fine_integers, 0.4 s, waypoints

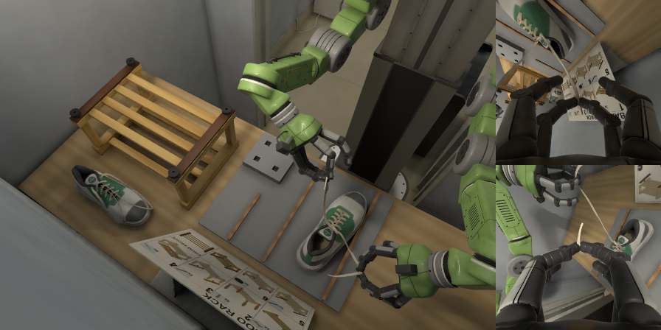R 481 -28 319, 12 84 -53, 38 -54 -75, 0, tips 18 -3 143, 18 8 143, -18 31 147, -18 -38 147. L 622 141 275, 19 -54 -82, 83 54 -16, 53, tips 18 38 147, 18 -31 147, -18 -6 143, -18 6 143. Base. Camera 878 60 1024, -38 -31 -87, -57 82 -4
48112,-2797,31918,-21279,-3521,-3608,0,1776,-299,14328,1842,795,14346,-1842,3115,14687,-1842,-3763,14662,62237,14117,27541,11992,23540,-5745,5314,1830,3800,14652,1842,-3115,14656,-1842,-589,14292,-1842,612,14283,0,0,0

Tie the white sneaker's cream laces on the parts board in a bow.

45795,-1542,31837,-19367,-3225,-3595,0,1812,446,13953,1842,-396,13733,-1842,3205,14734,-1842,-3772,14744,61841,16205,26659,14041,19197,-4809,5291,1830,3811,14650,1842,-3123,14650,-1842,440,13793,-1842,-407,13805,-1,0,-1
